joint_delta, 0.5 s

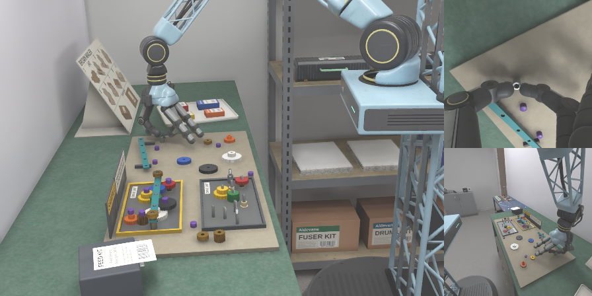R joints 32 51 33 99 -37 43 -140, 736 -98 34, -2 1 -100, -94 34 2, 8, tips 0 -19 158, 30 122 160, 0 12 160, -30 123 159. Torso joints 522. Base. Camera 407 1512 639, 8 -92 -37, -100 -7 -3

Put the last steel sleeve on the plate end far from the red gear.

R495463518532511507508492t500504499i500491507m500496498r500490507 B500500500
